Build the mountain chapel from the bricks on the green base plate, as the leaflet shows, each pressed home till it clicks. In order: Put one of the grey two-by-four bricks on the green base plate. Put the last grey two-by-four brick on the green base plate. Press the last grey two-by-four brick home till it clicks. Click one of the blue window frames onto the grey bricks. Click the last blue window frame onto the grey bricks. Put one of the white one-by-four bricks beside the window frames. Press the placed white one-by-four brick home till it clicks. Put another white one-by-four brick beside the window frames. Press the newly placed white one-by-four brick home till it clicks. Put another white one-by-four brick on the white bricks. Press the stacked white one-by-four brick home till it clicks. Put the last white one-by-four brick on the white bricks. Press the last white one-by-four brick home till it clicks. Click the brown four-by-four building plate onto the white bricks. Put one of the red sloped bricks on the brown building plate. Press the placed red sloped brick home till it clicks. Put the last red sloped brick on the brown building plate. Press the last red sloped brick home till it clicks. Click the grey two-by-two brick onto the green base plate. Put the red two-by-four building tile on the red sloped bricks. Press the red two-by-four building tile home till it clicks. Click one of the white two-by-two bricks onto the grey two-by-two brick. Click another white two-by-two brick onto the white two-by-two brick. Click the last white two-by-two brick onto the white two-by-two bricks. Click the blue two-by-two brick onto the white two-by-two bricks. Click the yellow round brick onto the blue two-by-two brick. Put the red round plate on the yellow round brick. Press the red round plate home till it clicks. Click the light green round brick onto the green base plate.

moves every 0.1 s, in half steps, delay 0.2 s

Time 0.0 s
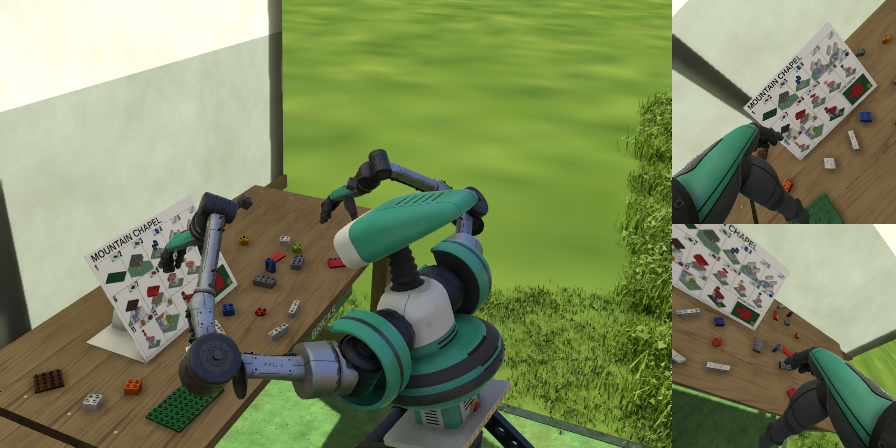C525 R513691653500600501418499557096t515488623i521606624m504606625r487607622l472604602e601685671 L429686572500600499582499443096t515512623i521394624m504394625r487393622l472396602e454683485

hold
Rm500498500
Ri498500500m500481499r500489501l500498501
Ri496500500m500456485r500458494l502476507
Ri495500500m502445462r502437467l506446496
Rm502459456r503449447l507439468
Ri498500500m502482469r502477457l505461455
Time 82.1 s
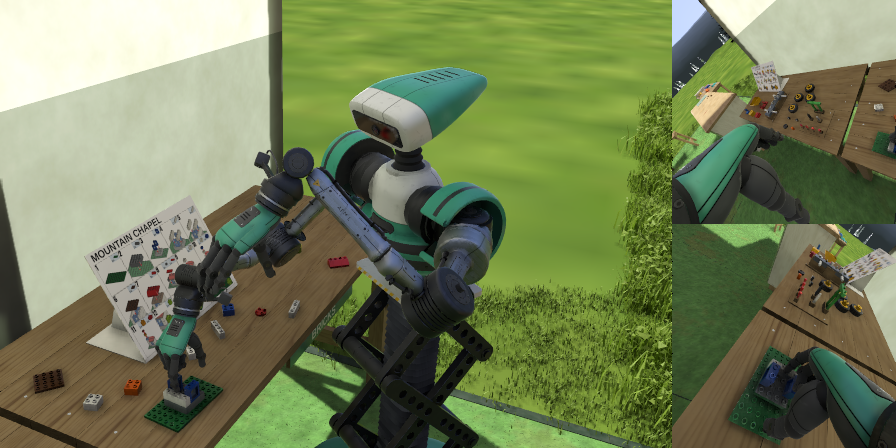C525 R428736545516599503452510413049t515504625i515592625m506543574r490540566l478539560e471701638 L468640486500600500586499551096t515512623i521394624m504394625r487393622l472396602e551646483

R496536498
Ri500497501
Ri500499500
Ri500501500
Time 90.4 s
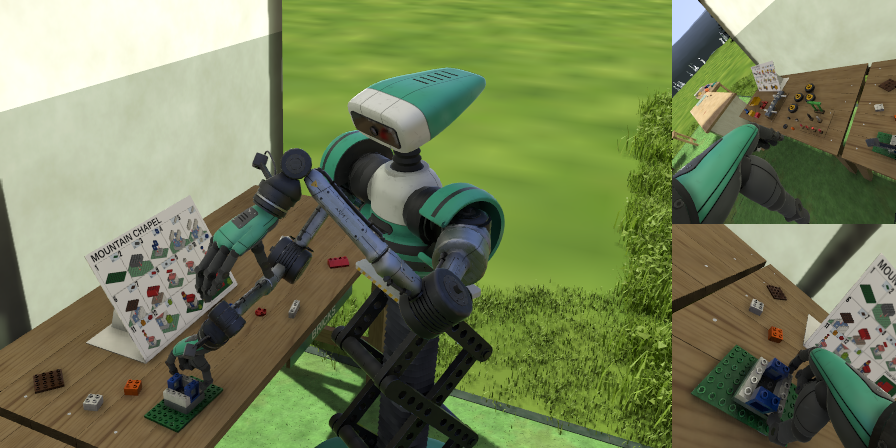C525 R428742546500600498412501547039t515509618i515583618m506545563r490543556l478542551e480700616 L467640486501600500586499551096t515512623i521394624m504394625r487393622l472396602e551646483

Rt500503500i500497500
R500500500t500499501i500500501
R500498500t500500502i500501503
R500494500t500500503i500502504
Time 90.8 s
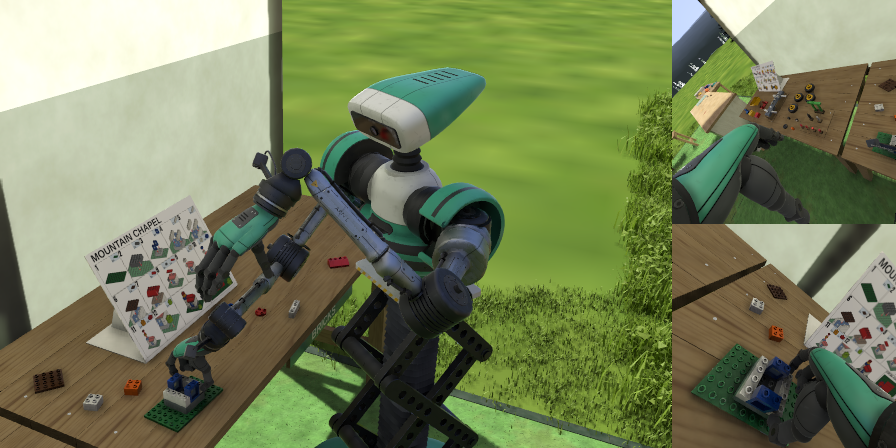C525 R428742546500600498412501547040t515509618i515583617m506545563r490543556l478542551e478699616 L467640486501600500586499551096t515512623i521394624m504394625r487393622l472396602e551646483

R500484500t500499505i500502505
R500472500t499498505i500502505
R501466503496500498500t500498503
R504468506493500497500t502498502i500502502m500499505r500498503l501498502
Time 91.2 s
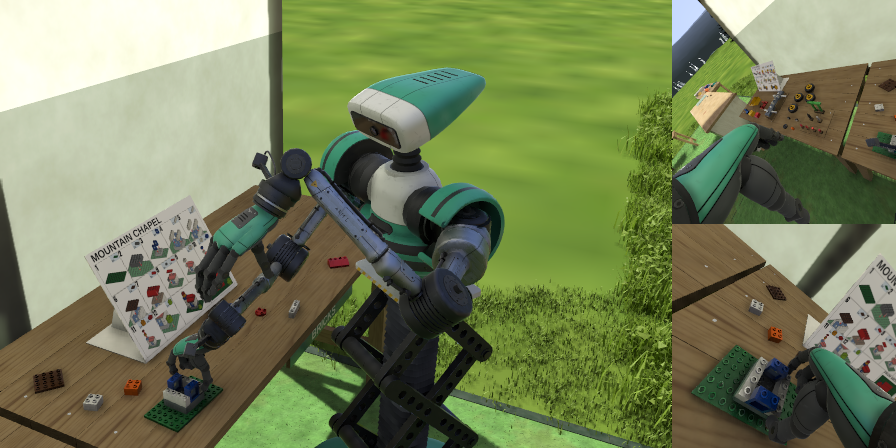C525 R428740546500600498412501547044t515507622i515587623m506545563r490543556l478542551e478699616 L467640486501600500586499551096t515512623i521394624m504394625r487393622l472396602e551646483

R520474501487500494500t502498500m500498507r500499503l501497503
R535480492482500491500t500498500i500502500m500498508r500498506l500498505
R544490483478500490500m500500506r500499504l500499504
R542496478478500490500m500501504
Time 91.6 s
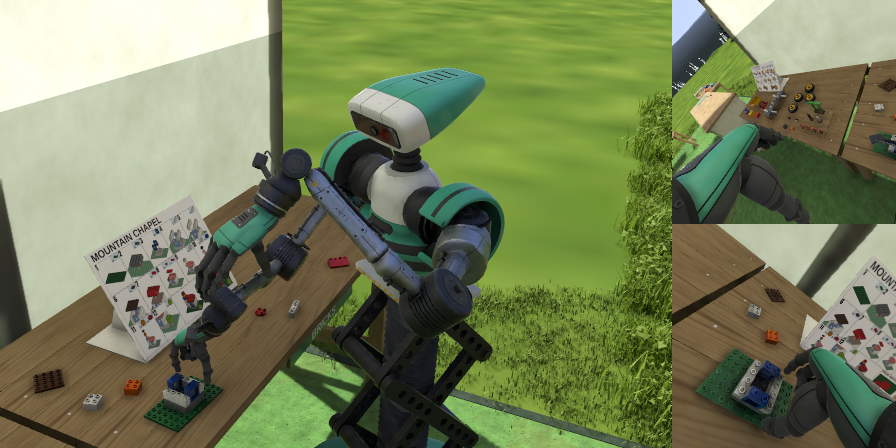C525 R431734546503600491412507546047t516504625i515589626m506543568r490542559l479539554e477700618 L467640486501600500586499551096t515512623i521394624m504394625r487393622l472396602e551646483

R527504482m500501503r500500502l501500502
R510512489r500500502l501500502
R501518494r500500502
R500520496r500500502l500500502
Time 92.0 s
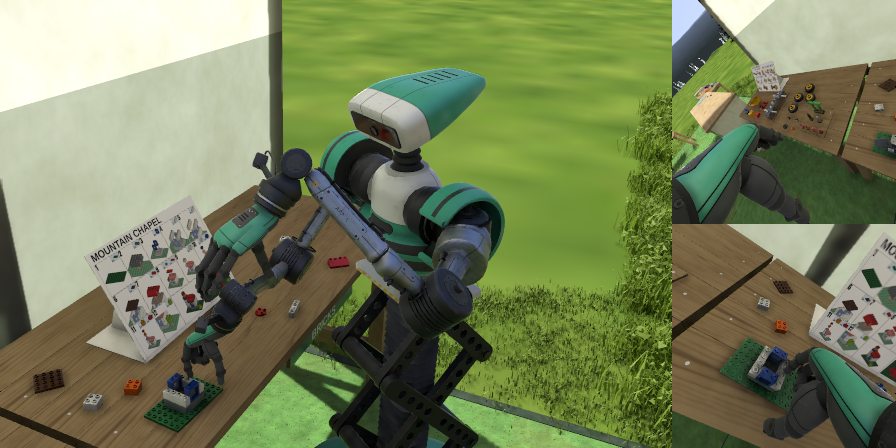C525 R437734542508598480412517545048t515503625i515590625m506543574r490541563l479539557e481703620 L467640486501600500586499551096t515512623i521394624m504394625r487393622l472396602e551646483

R501520498i500501500
R501524498r500500502
R501526498499500497500i501502500r500499501
R502528496
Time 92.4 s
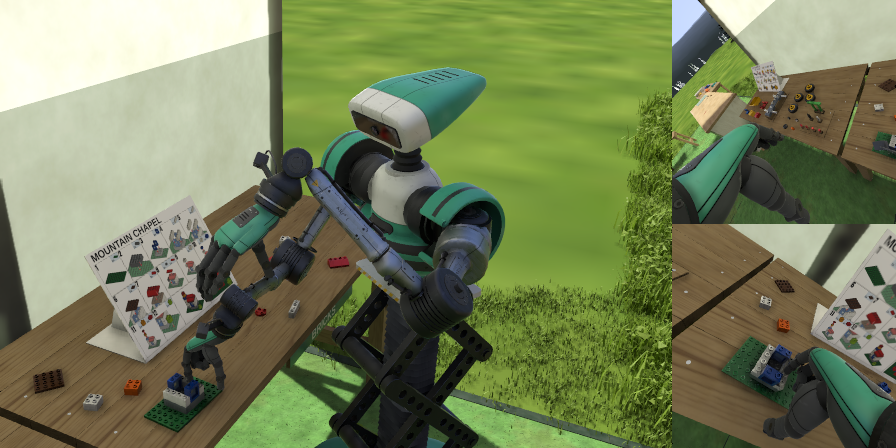C525 R437736541507598480412515545048t515503625i514589625m506543574r490541565l479539560e482703619 L467640486501600500586499551096t515512623i521394624m504394625r487393622l472396602e551646483

R501528498
R502528501i502502501
R502528505
R505526509i503502501
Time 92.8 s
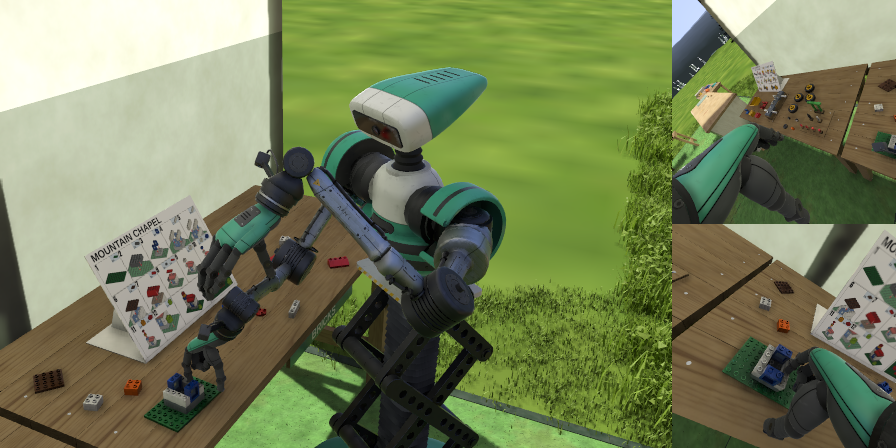C525 R437737541505598480412514546048t515503625i514590625m506543574r490540566l479539560e482703619 L468640486500600500586500551096t515512623i521394624m504394625r487393622l472396602e551646483

hold
hold
hold
R500518500i500502501
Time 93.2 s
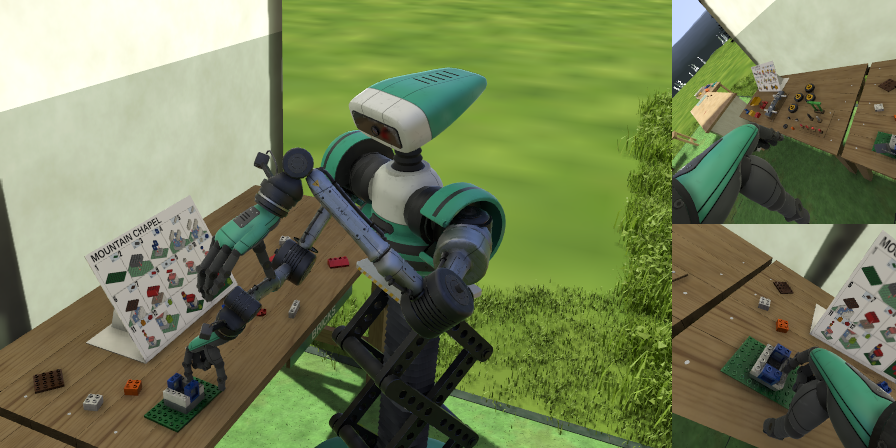C525 R438737541504598480412513545048t515503625i517590625m506543574r490540566l479539560e482704620 L468640486501600500586499551096t515512623i521394624m504394625r487393622l472396602e551646483

R498508499i499502501e493496501
R496500498
R496492500499498493500i499502500
R495466502498496495500
R488440503499490497500
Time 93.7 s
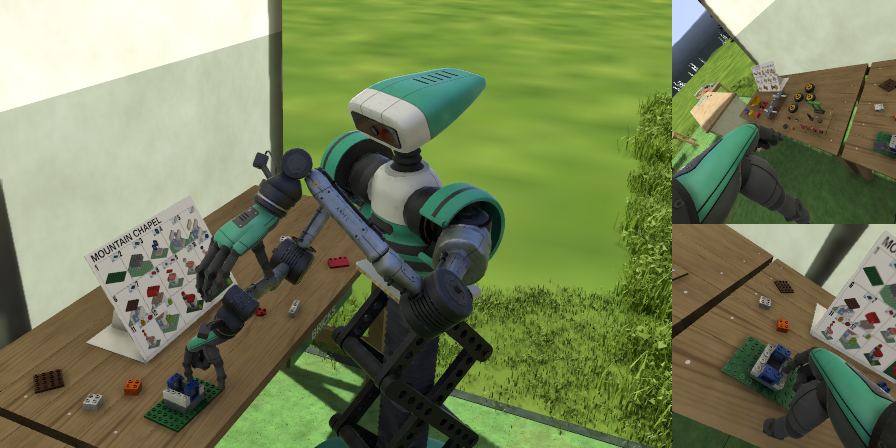C525 R438736541506598480412515545048t515503625i516590626m506543574r490540566l479539560e481703620 L467640486501600500586499551096t515512623i521394624m504394625r487393622l472396602e551646483

R458424509500470500500i500500499e452470517
R424428519504448502500t500501499i500500499e416448546
R398450533504434502500t501505494i500495494e408442571
R393478547504428502500t501511486i500489486
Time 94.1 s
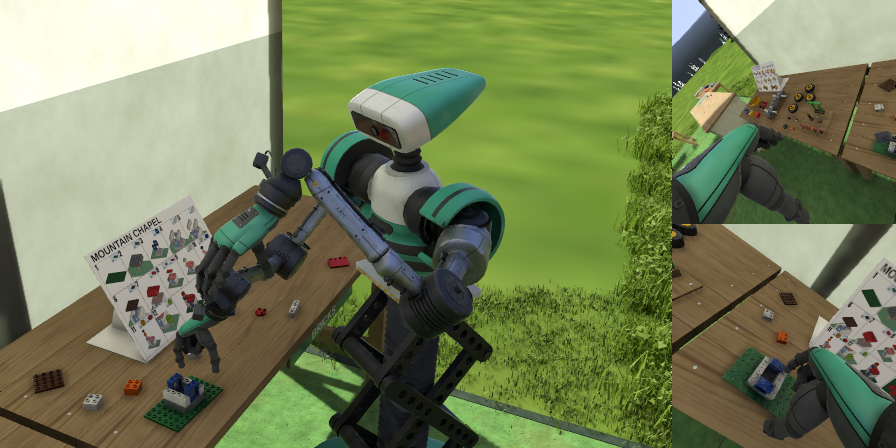C525 R432724542510598482407516532049t515503625i515591626m506543574r490540566l479539560e477700621 L467640486501600500586499551096t515512623i521394624m504394625r487393622l472396602e551646483

R431494571501424503500t501510484i501488484
R481498591500424504500t500509488i501490488
R524500598502424505500t500511494i501490495
R544500592502424505500t501509498i501490499
